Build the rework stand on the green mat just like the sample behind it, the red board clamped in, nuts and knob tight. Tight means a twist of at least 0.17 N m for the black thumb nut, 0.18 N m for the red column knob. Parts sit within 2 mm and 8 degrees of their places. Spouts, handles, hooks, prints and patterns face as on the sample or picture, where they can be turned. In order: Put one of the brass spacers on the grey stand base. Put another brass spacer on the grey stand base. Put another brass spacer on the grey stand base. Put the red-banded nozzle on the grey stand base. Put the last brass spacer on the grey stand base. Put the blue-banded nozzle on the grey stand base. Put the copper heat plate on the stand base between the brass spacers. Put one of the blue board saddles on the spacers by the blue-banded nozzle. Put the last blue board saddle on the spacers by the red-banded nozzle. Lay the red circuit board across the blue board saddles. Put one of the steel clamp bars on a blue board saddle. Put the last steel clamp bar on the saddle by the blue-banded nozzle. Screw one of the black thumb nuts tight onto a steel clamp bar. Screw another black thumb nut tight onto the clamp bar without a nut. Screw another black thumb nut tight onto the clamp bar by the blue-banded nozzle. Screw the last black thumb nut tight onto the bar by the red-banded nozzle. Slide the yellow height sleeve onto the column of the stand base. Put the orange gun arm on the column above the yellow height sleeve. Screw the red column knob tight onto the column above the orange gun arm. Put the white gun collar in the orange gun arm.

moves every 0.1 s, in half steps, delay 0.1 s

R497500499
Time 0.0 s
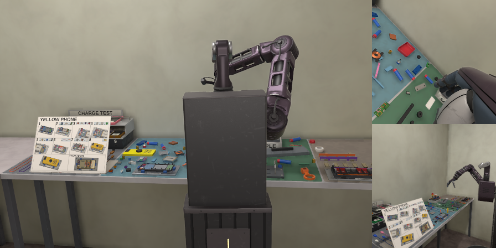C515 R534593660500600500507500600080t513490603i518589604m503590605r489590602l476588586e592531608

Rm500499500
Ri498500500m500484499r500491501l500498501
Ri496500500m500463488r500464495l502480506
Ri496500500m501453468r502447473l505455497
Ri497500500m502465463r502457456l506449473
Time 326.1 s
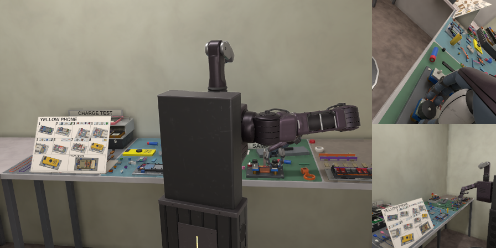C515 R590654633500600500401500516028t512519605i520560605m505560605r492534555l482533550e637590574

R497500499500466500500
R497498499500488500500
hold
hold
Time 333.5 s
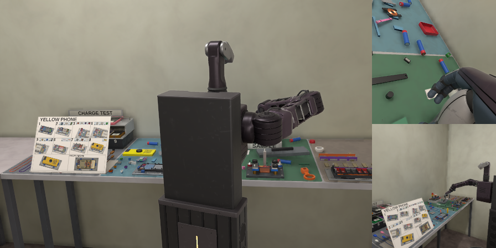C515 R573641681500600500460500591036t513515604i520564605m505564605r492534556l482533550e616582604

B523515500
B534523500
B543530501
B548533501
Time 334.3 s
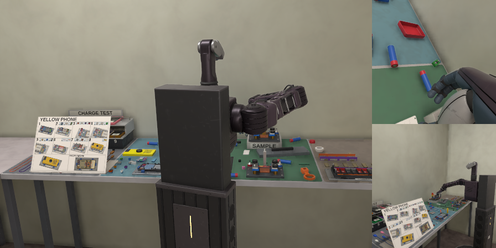C515 R567641720500600500459500591036t513515604i520564605m505564605r492534556l482533550e610582645

B529519501
B517512501
hold
hold
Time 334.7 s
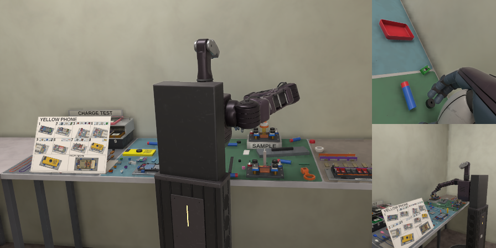C515 R564642733500600500459500591036t513515604i520564605m505564605r492534556l482533550e608582655

hold
hold
hold
hold
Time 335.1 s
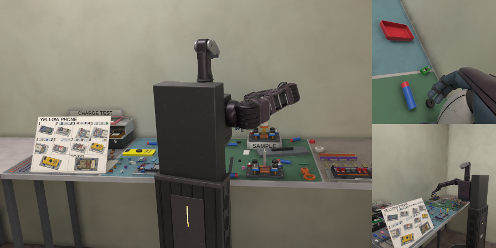C515 R565641732500600500459499591036t513515604i520564605m505564605r492534556l482533550e608582655

hold
hold
R499512520502504496500
R499526544503510493500
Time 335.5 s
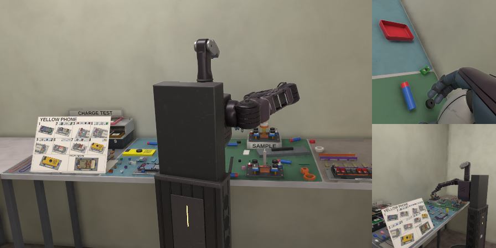C515 R565641732500600501459499591036t513515604i520564605m505564605r492534556l482533550e607583656

R498538564503514491500
R501542575504514488500
R502546577504514488500
R503546568505514489500
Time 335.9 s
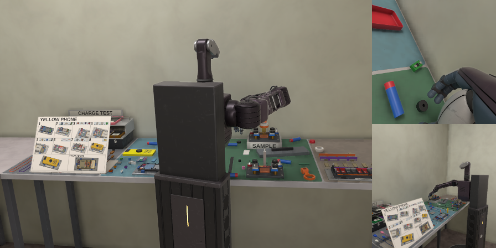C515 R565650747507600502468500595036t513515604i520564605m505564605r492534556l482533550e594590666

R501544543504510492500
R498540518
R498524504501502497500
hold
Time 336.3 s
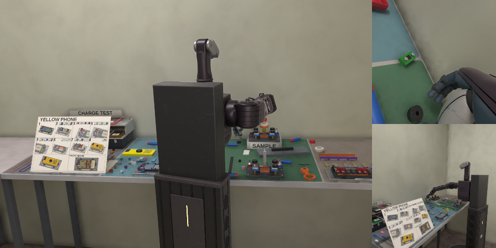C515 R566659754511599503474500596036t513515604i520564605m505564605r492534556l482533550e585597669

hold
hold
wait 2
R501498497
hold
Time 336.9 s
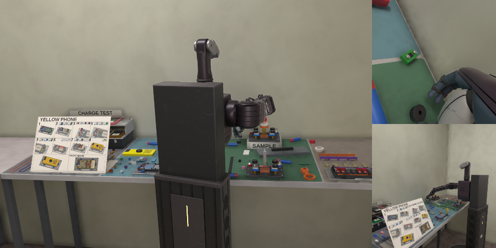C515 R566659755512599503474500597036t513515604i520564605m505564605r492534556l482533550e585597669

hold
hold
R497506499
R497512499
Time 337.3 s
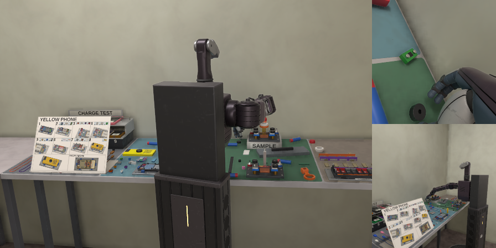C515 R566659754512599503474500597036t513515604i520564605m505564605r492534556l482533550e585597669

R497522499
R497528499502500499500
R497522499
R499512498
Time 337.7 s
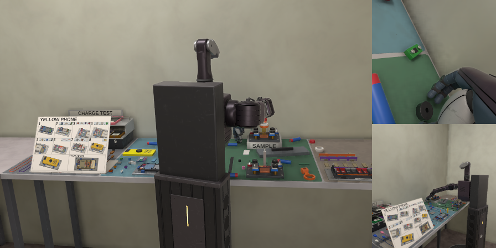C515 R566664755512599503474500597036t513515604i520564605m505564605r492534556l482533550e584601669

R499504498
hold
hold
Rt500504500i500495500m500496500
Re498496501
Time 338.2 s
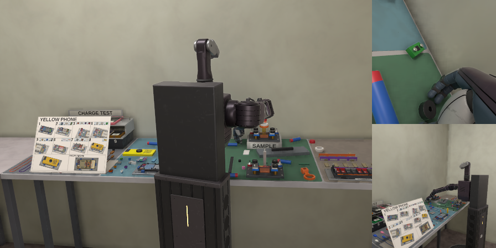C515 R566665755512599504474500597034t513516604i520563605m505563605r492534556l482533550e584601669

R496500498t500504500m500496500
Rt500503500i500495500m500496500
Rt500503500i500495500m500496500
Rt500503500i500495500
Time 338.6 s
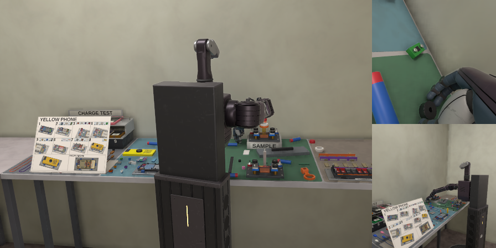C515 R566665755512599504474500597025t513520604i520559606m505557605r492534556l482533550e584600669

Rt500503500m500498500
Rt500504499i499496499l500500499
Rt500511497i499493498m500495498r500500498l500500498
Rt501516495i499491497m500491497l501500498
Ri499492498r500500497l501500498
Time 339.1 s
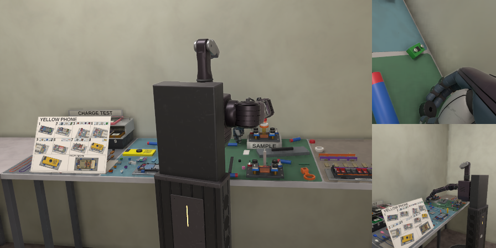C515 R566665754512599504474500597019t513524604i520556605m505556605r492533555l482533549e584601669

Rl501500498
Rr500500498
Rt501513496r500500498l500500498
Rt501512497i499494499r500500498
R499484496t501510498i499495499m500494498r500500498l500500498
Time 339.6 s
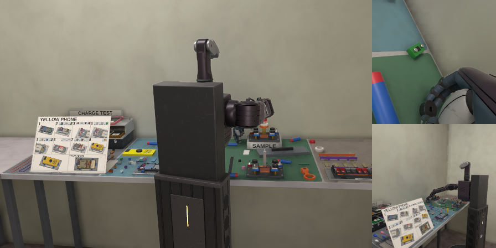C515 R566665754512599504474500597018t513524604i520555605m505555605r492533551l482533546e584601669

R498456494t501509498i499496499r500500498
R493438473t501507498i500497499m500496498r500501498l500501498
R486442437t500506499i500498500m499497499e567426471
R486458405500498500500t500505499i500499500e575426460
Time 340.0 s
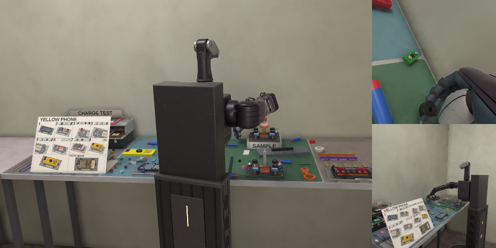C515 R565655748512599504474499597019t513523604i520555605m505555605r492534549l482534544e592590666

R489476393498492501500m500497499r500501499l500501500
R499484403498476501500t500504499
R512482426498456501500t500503499r500501500l500500501
R526478443498442501500m500498499r500501501
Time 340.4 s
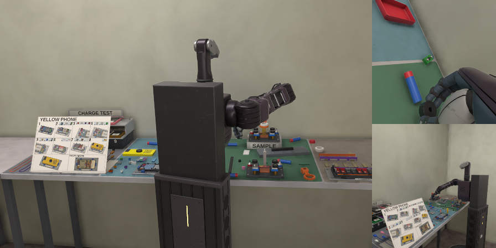C515 R565650729511599506458499591019t513523604i520555605m505555605r492535548l482535544e607582656

R533474453498436501500
R532472458500434500500t500505499m500497499
R528474463501434502500t500507498i500498499m500496499
R527476465499434503500t500508498i500497499r499500499l500500499
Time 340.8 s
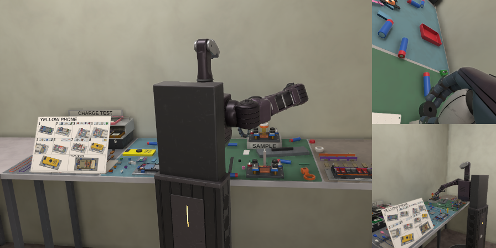C515 R572645721507599511422499562019t513523604i520555605m505555605r492536549l482534545e616584646

R526478467499436503500m500495499l500501499
R519482475500452500500t501509498i499496499m500494498r500501498
R506492488500476500500
R499498496l500500499
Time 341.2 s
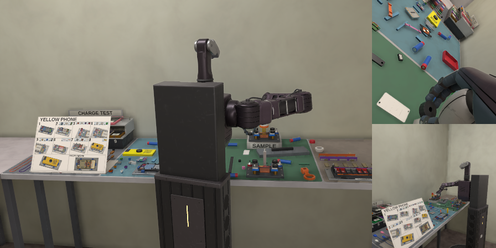C515 R576642716502599513405498533018t513524604i520555605m505555605r492536547l481535544e619589643

Rt501508498
Rt500507498i500497499m499495498
Rt500506499 B497499500
Ri500498500m500496499 B489497500
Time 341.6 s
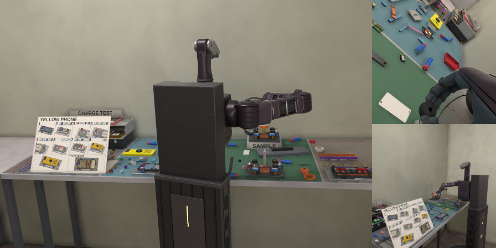C515 R576642715502599512405498532018t513523604i520555605m505554605r492536547l481535543e619589643

Rt500507499 B477494500
B465490500
Rt500506499r500500501l501500501 B454487500
Rt500504499m500497499r500499501 B446486500
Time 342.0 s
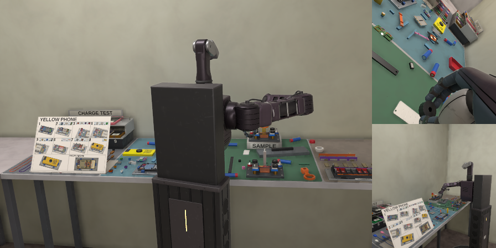C515 R574642701502599512405498532019t513523604i520555605m505555605r492536547l481535543e617589629

Rt500503499i499499500r500499502l501499502 B441484500
Rt500502499m500498499r500499503l500499502 B438483499
Rt500502500l500499503 B438483499
Rt500502500r500499503 B440484500
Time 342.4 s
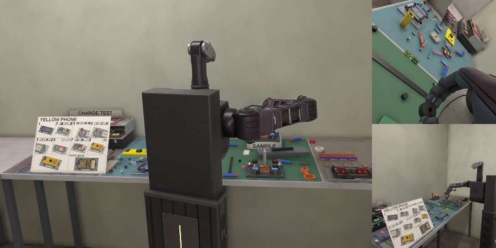C515 R570642674502599512406498533020t513522604i520555606m505555605r492535550l482534545e612589602

Rt500503500 B445485500
B451487500
Rt500502500l500500501 B460489500
Rt500502499m500499500r500500501 B471492500
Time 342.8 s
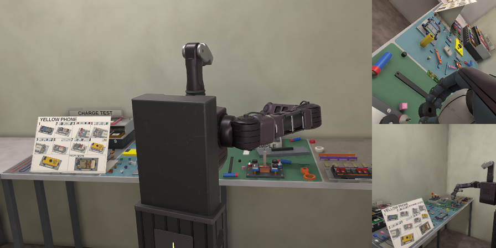C515 R566641652503599512405498533020t513522605i520555606m505555605r492534552l482534547e608589581

B484496500
Rt500501499r500500501l501499501
Rt500502500i500500499r500500501
Rt500505499m500498499
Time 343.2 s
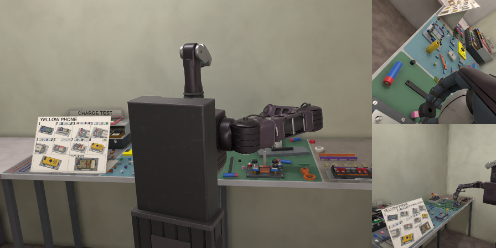C515 R565642649503599512405498533021t513522604i520555605m505555605r492534553l482533548e607589576

Rt501507499i500499500m500497499r500500499l500500499
R498496497t501508498i500497500m500496499r500500498
Rt501508498l500500498
Rt500506498r500500498
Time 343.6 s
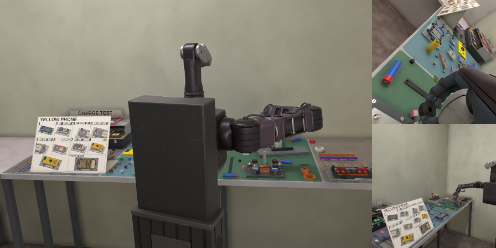C515 R565641649502599512405498533019t513524604i520555606m505555605r492534552l482533547e607589577

Rt500504499i500498499m500497499r499500498l500501498
Rt500503500r499501498
Rt500503500i500499500r500501500l500501500
Rt500504499r500500501
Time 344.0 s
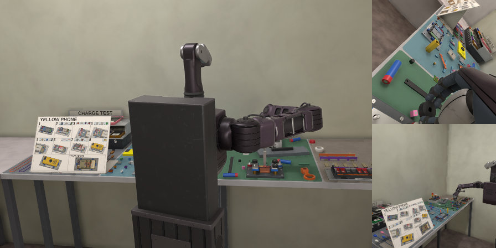C515 R565642649502599512405498533020t513522605i520555605m506555605r491535550l482534545e607589577

R502502482500488500500t500503499
R510508462500474500500m500498499
R516514445500464500500t500502500i499500500r500500501l501499501
R517520440500462500500t500502500r500500502
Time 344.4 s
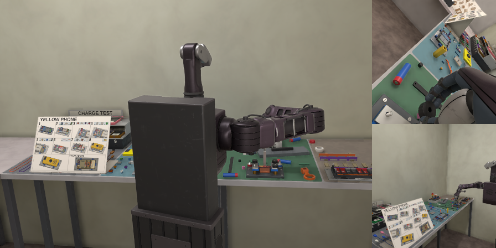C515 R567643642500599513402498517020t513522604i520555606m506555605r492534551l482534546e609592573

R510528454500468500500l500499502
R502534479498480501500m500499500l500500501
R498526497498490501500l500500501
Rt500502500r500500501
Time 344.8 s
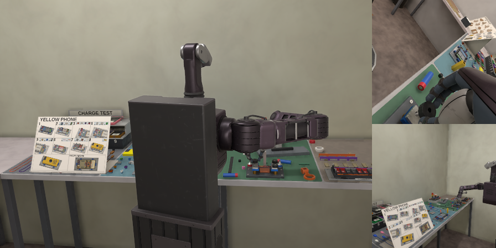C515 R569650636498599512400497501021t513522605i520556606m506555605r492534553l482533548e610596571

hold
Rt500501500l500500501
hold
R497500499502500496500m500499500
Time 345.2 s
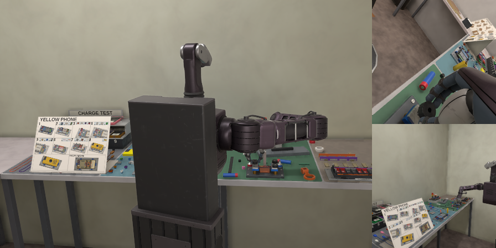C515 R569650636498599512400497501021t513522605i520556606m506555605r492534554l482533549e610596571

R497500499503500493500r500500501
R496502498
R497506499
R497510499
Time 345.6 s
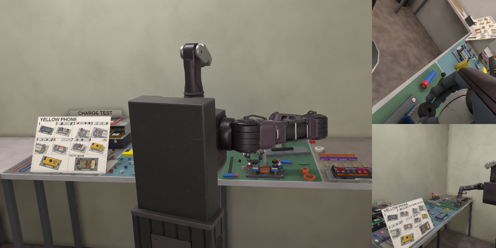C515 R569650636500599513400500500021t513522605i520556606m506555606r492534554l482533549e610596571

R497510499
R499508498e500500500
R499508498e499496503
Re500498500
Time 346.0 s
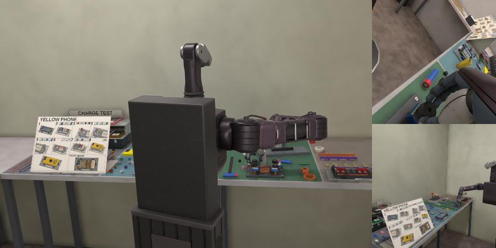C515 R569653636500599513400500501021t513522605i520556606m506555606r492534555l482533549e610596572

hold
hold
hold
R489502488486500500500
R483506475474500501500m500499499
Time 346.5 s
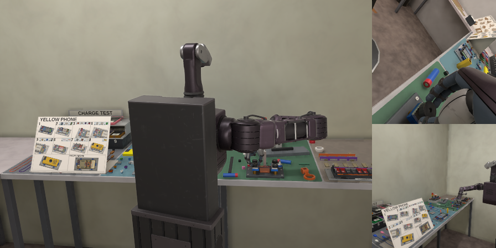C515 R569653636500599512400500501021t513522605i520556606m506556606r492534555l482533549e609596572

R493504468480500499500m500500499r500499501l501500501
R508500470
R522500492l500500501
R522500521
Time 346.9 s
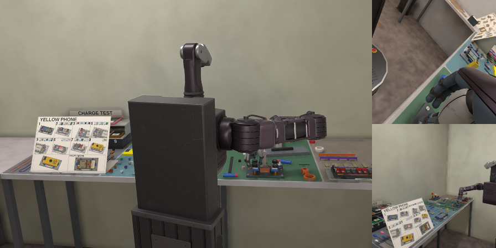C515 R569654630501600501400501500020t513523605i520555606m506555605r492534555l482533550e610596571

R511500548
R503498564
R493500563500502500500m498491499
R487502548m498491498e468498539
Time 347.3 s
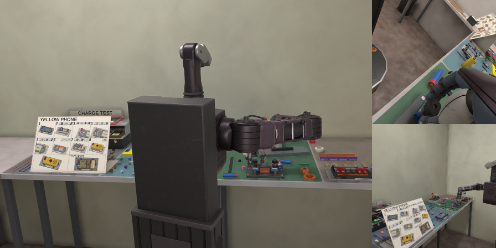C515 R570653639500600500400500500025t513523605i521563607m506559606r492533556l482533550e604598580

R478502510i499493498m499498499
R474498477i500498499m500501500
R482498449i501500500
R494498439
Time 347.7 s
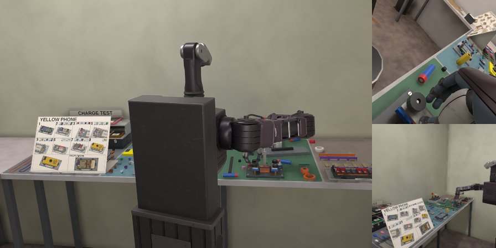C515 R567654640500600500400500501020t512522605i520554605m505555605r492533556l482533550e605597578

R505500441i500501500
R513498455t507507499
R519498489t502504499
R520500522t500501500e491496516
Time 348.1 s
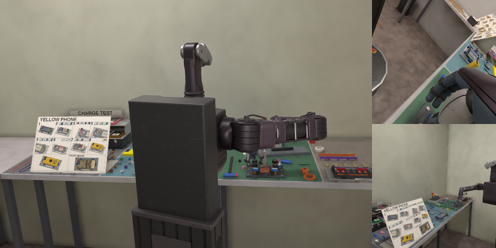C515 R569654630500600501400500501020t513523604i520555605m505556605r492533556l482533550e610597571

R512500550
R503498564
R494500562m498491498
R486502546m499492498
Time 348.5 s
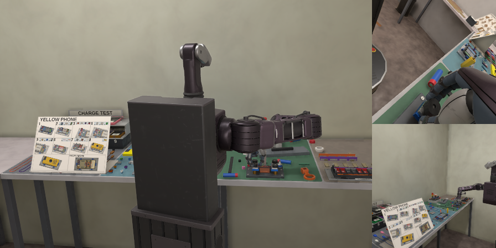C515 R570653639500600500400500500024t513523605i522562606m506558606r492533556l482533550e604597580

R478502510i499493499m500498499
R474498477i500498500m500501500
R482496449
R493498437i500501500e537488452
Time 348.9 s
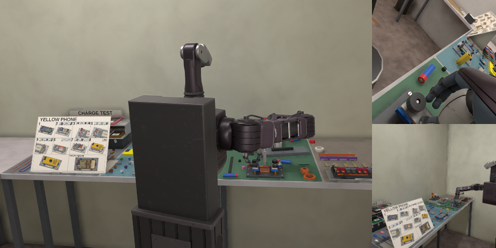C515 R567654640500600500400500501020t512523605i520555605m505555605r492533556l482533550e605597578

R505500441
R513498455t508507499
R520498491t503504499
R521500524t500501500
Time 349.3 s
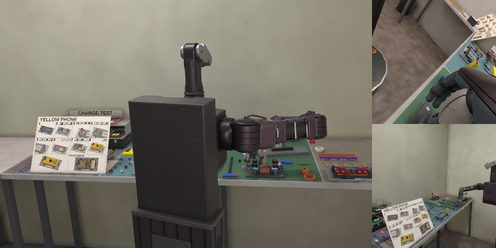C515 R569654630500600501400500501020t513523604i520555605m505556605r492533556l482533550e610596571

R512500550
R504500563
R494502562m498491498
R486502546m499492498
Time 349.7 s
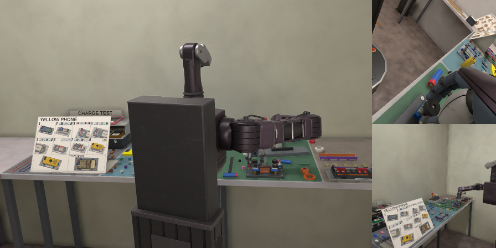C515 R570653639499600500400499500025t513523605i522563606m505558606r492533556l482533550e603598580

R478500510i498493499m500498500
R474498477i500498500m500501500e514490485
R482496449
R493498437i500501500
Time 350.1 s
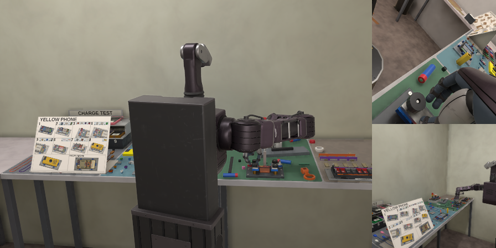C515 R567654640500600500400500501020t512523605i520555605m505555605r492533556l482533550e605596579

R505500441
R513500455t508507499
R519498489t503504499
R520500522t501501500
